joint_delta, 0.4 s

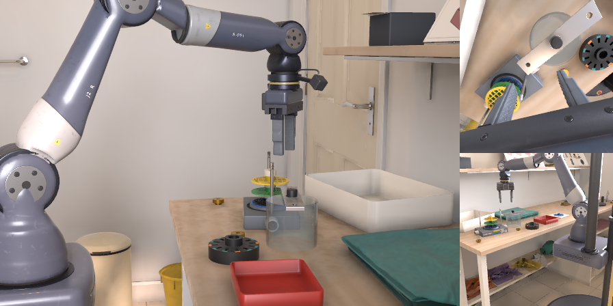R joints -12 37 59 -1 83 50, 577 110 192, 1 -1 -100, -61 -79 0, 62. Torso joints 419. Camera 162 -1097 391, 24 96 -16, 97 -24 0

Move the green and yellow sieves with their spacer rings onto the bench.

R414564447502491735541
